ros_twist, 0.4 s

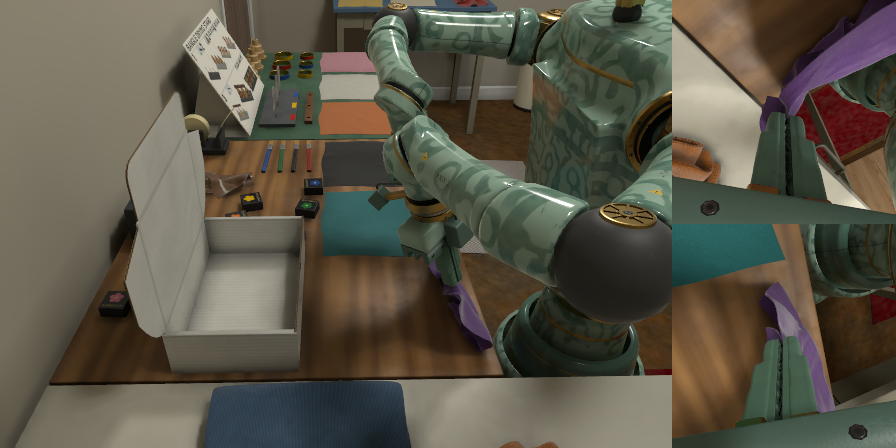R 352 14 153, -29 0 -96, -96 1 29, 1. L 351 205 154, -31 1 -95, -71 -67 22, 2. Base. Camera 527 785 648, -1 -82 -57, -100 1 0

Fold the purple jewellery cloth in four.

right_twist: {linear: {x: 0.081, y: -0.003, z: -0.088}, angular: {x: -0.01, y: 0.00, z: 0.00}}
right_gripper: {position: 0.000}
left_twist: {linear: {x: 0.080, y: 0.000, z: -0.087}, angular: {x: 0.00, y: -0.01, z: 0.00}}
left_gripper: {position: 0.004}
cmd_vel: {linear: {x: 0.000, y: 0.000}, angular: {z: 0.000}}
